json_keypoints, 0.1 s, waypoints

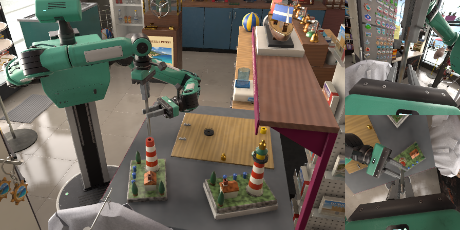R 521 222 408, 1 1 -100, 69 -72 0, 13. L 522 222 326, 10 -99 0, -99 -10 -1, 27. Base. Camera 1501 -85 954, -78 33 -53, 41 91 -2
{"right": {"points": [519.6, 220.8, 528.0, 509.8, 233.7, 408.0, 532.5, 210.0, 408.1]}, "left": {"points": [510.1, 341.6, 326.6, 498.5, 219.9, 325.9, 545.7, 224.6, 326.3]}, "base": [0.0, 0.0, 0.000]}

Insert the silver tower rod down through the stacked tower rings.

{"right": {"points": [519.2, 221.5, 528.8, 514.0, 229.9, 408.8, 527.8, 215.5, 408.8]}, "left": {"points": [510.8, 345.0, 326.8, 491.3, 222.7, 325.9, 552.6, 228.4, 326.4]}, "base": [-0.2, 0.3, 0.001]}
